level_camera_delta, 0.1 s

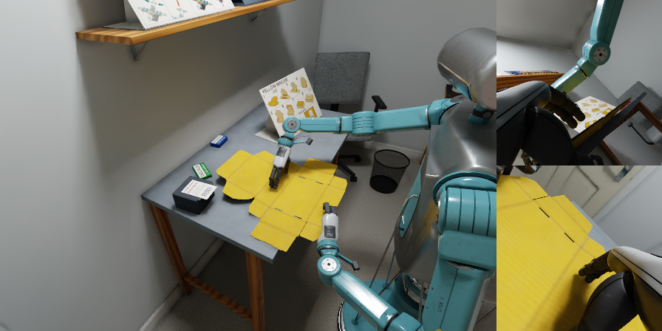R 99 703 848, -2 100 -2, -53 -3 -85, 96, tips 15 -8 123, 21 104 125, 5 104 126. L 248 730 648, 12 54 83, -8 84 -53, 52, tips 15 -14 124, 21 -81 126, 4 -80 125. Base. Camera 734, -3 60 80, 100 5 0

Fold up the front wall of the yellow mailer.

R526487473500500500500t500497500i500502500m500502500 L500502500499500501501t500500500m500499500 B500500500
